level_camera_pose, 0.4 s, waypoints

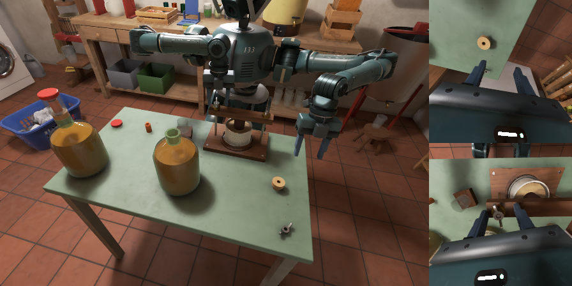R 22 450 702, 0 100 0, 100 0 -4, 56. L 301 472 453, -4 97 -24, 99 0 -17, 60. Base. Camera 1400, 1 69 72, 100 -2 0
R505612425500600500600500496056 L575618363496597476599500483060 B500500500

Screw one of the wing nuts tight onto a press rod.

R504612424500600500600500496056
